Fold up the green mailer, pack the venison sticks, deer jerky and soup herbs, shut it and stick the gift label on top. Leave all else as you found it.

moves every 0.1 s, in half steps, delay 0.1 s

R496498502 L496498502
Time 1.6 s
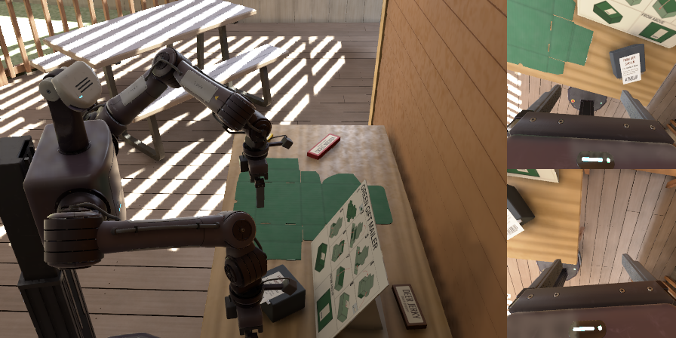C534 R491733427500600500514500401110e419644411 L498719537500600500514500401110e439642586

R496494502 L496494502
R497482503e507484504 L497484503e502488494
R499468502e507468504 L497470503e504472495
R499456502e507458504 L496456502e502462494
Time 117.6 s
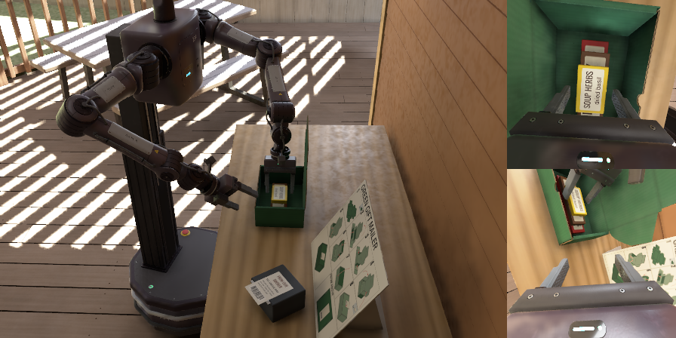C534 R490752572575562523566429476085e377662556 L518773615498597478400500509076e511678699

L496414541497502497500e528452550
L501422561497504497500
L504430576497504497497
L506434580494504498500
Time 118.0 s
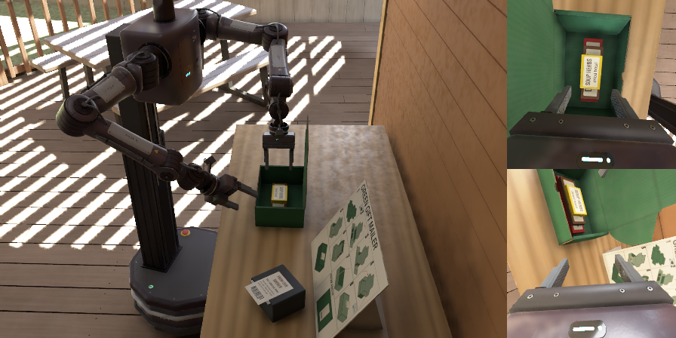C534 R490752572575562523566429476085e377662556 L518755625500597476401503511070e518668711

L504430579491506498497
L505428575491506498500
L509428573490506499497
L515426570485508503500e486470603
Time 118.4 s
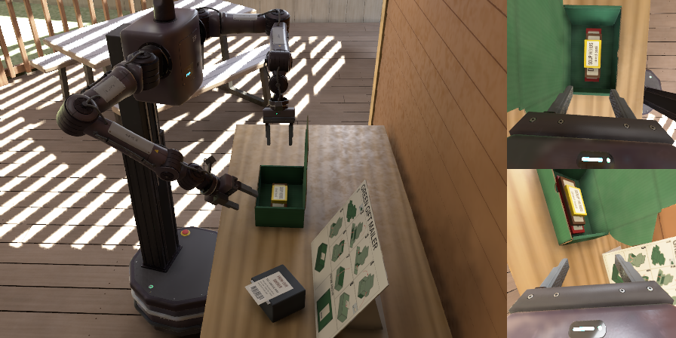C534 R490752572575562523566429476085e377662556 L520740642501595469401506514064e520661733

L524426565481510505497
L539430559476510506500
L553436552475510508497
L568442544475510508500
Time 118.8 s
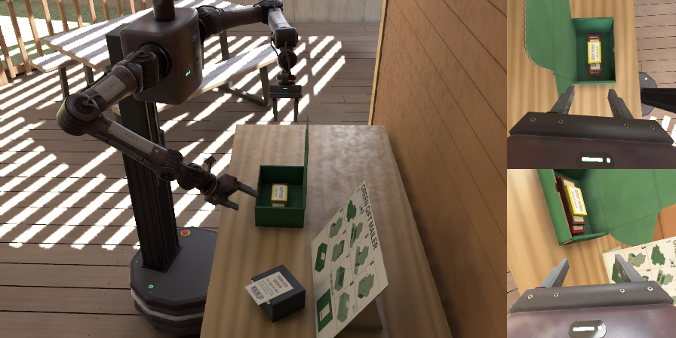C534 R490752572575562523566429476085e378661555 L527724655495589455402505520058e516657757

L578450537477510509497
L585458532478508510500
L586462531478508510497
L585462532481508507500
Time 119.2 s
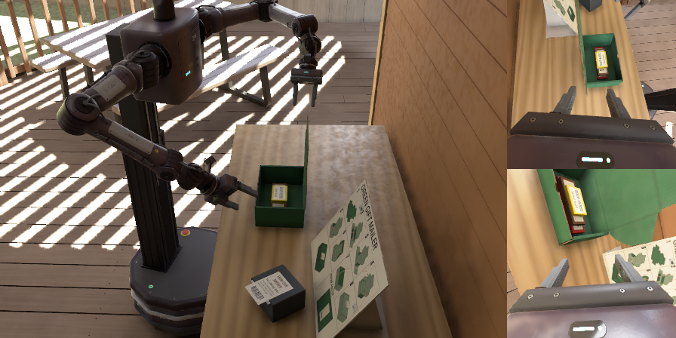C534 R490752572575562523566429476085e378661555 L544714663485579441404502527052e511656766

L587462534482506506497
L584462534484504507500
L583460535486504507497
L581458534488504505500e522456421
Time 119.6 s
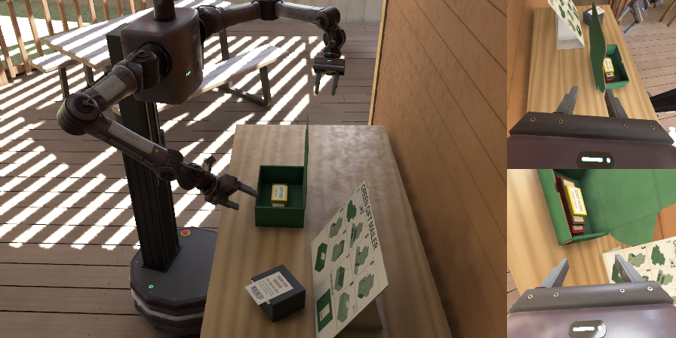C534 R490752572575562523566429476085e378661555 L564705670478570432405500531046e514654761

L575460532489504504497
L547468521
L516484509498500499497
hold
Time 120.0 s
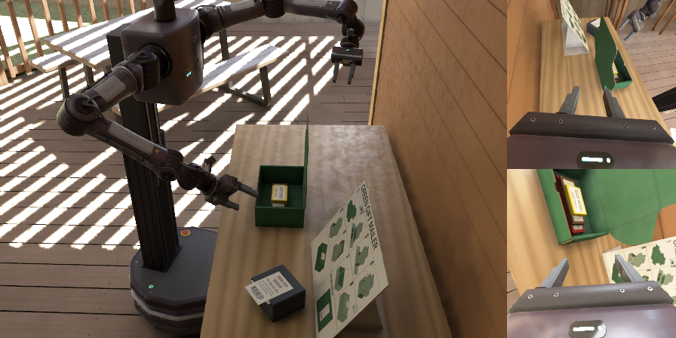C534 R490752572575562523566429476085e377662556 L577698675474565428406500534040e518645746

L496500505500500500497
hold
L496500502500500500497
hold
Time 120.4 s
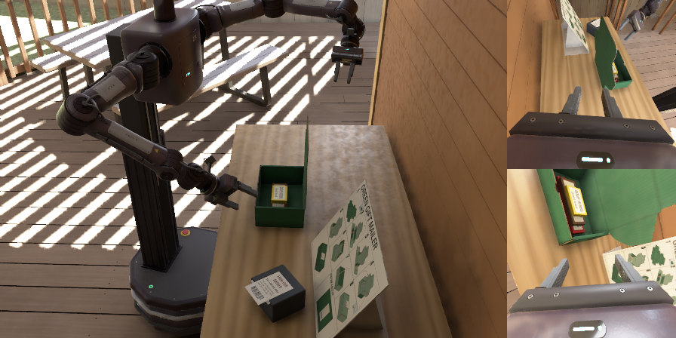C534 R490752572575562523566429476085e377662556 L577698676474565428406500534034e518645745

L496500502500500500497
hold
hold
B499496502
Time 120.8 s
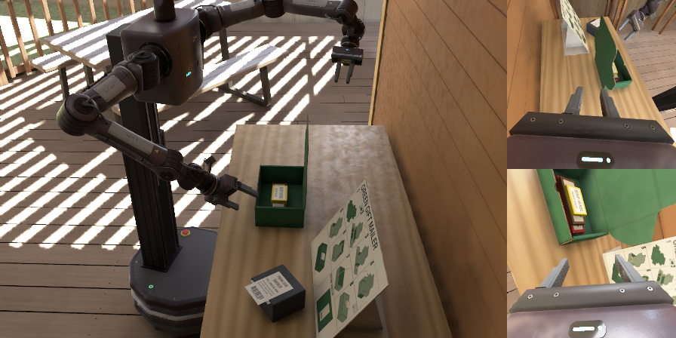C534 R490752572575562523566429476085e377662556 L577698675474565428406500534031e518645745

B497487506
B496477510
B494468514
B492460518
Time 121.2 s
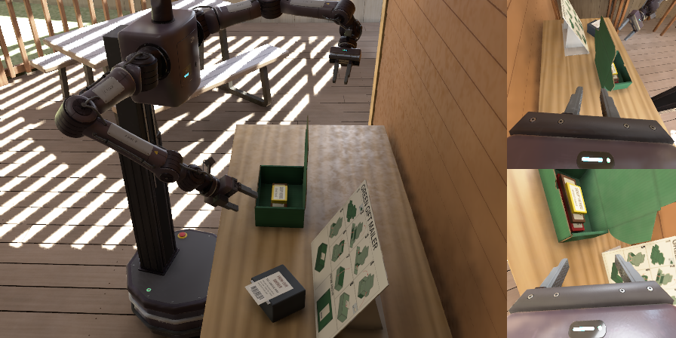C534 R490752569574562525567429478085e377662551 L574698674476564427405500532031e514645742

B491453521
B491448524
B490444526
B489442527
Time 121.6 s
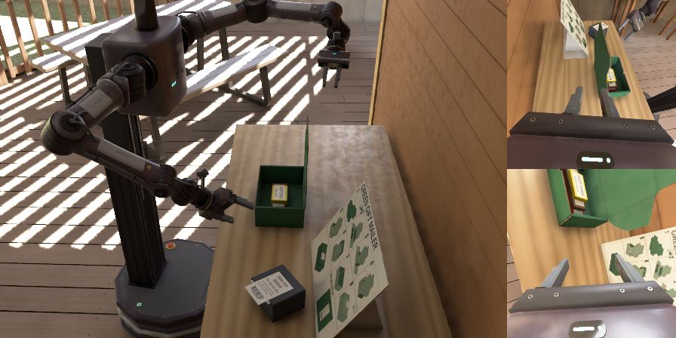C534 R486752554572562530568429482085e376662531 L564698665481565426403500525031e500645731

B489442526
B490443526
B490445525
B491449523
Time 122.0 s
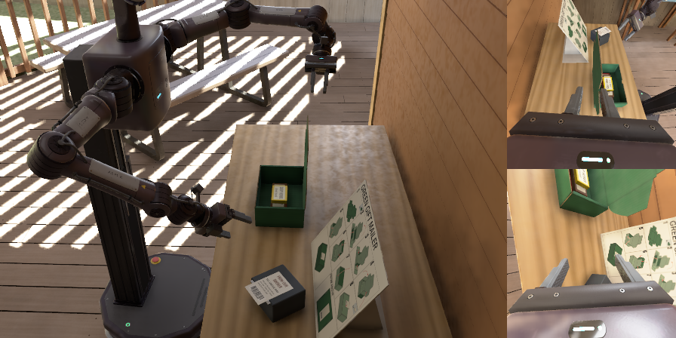C534 R484752537570562536569429488085e376662505 L552698654487565425402500517031e484645715

B492456520
B493464517
B494472513
B496480509
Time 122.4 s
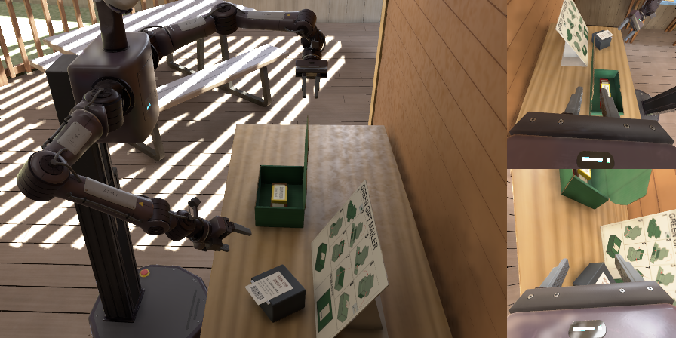C534 R484752525567562540570429492085e378662486 L545698645491565424401500512031e472645701

B498490504
hold
hold
hold
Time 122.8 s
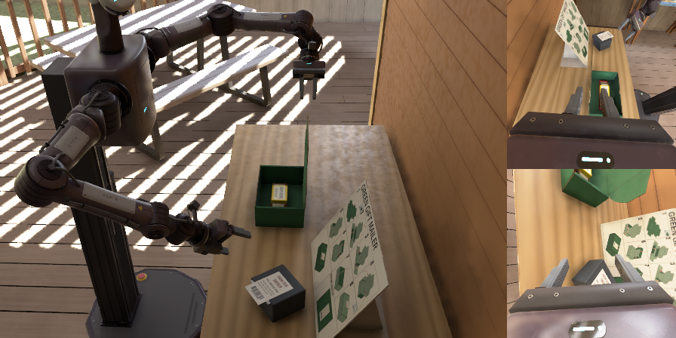C534 R484752523567562540570429493085e378662480 L544698644492565424401500510031e469645697

hold
hold
hold
hold
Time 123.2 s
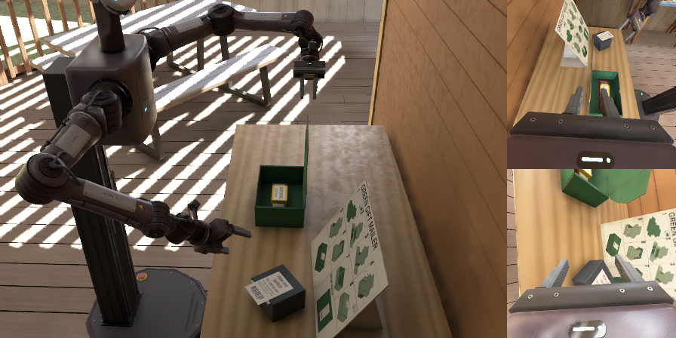C534 R484752523567562540570429493085e378662480 L544698644492565424401500510031e469645698

hold
R503496505 L496504505
R533488520 L495524506
R566480537 L494546508
